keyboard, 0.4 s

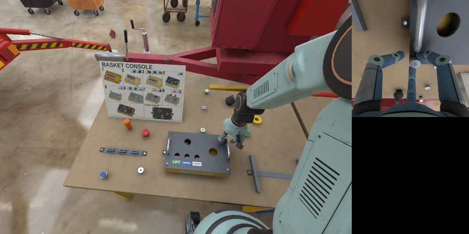R 239 622 314, 0 100 1, -83 0 56, 34, tips 0 -23 146, 20 12 146, -22 19 148. Base. Camera 701, 0 82 57, 100 0 0

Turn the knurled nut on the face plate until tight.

> a9 w41 x4 index 1 -1 0 middle 0 -2 0
